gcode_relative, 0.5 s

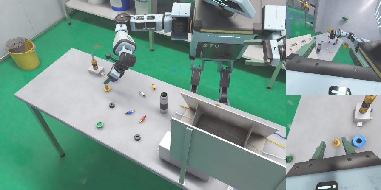R 389 -636 102, -1 -66 -75, -100 2 0, 54. L 430 70 381, -1 -100 -7, -99 0 14, 110. Camera 1354 -199 1073, -66 -16 -74, -17 98 -6

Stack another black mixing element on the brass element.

T1 G91 G1 X100.0 Y42.9 Z-16.8 A0.1 B0.2 C9.5 S53.8
